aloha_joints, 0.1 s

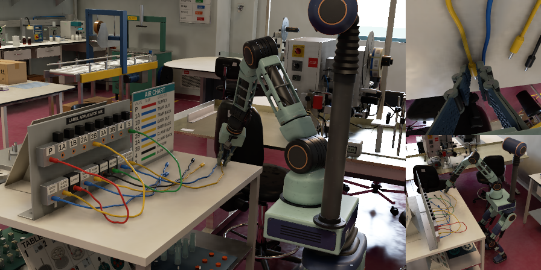R joints 20 34 -26 111 61 14 -32, 482 -392 26, 38 -33 -86, 85 49 19, 13. Torso joints 318. Base. Camera -333 1477 678, 42 -87 -26, -89 -45 3
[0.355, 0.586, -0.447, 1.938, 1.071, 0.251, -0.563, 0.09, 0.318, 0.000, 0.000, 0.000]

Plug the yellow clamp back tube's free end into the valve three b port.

[0.334, 0.563, -0.479, 1.940, 1.037, 0.281, -0.548, 0.00, 0.318, 0.000, 0.000, 0.000]
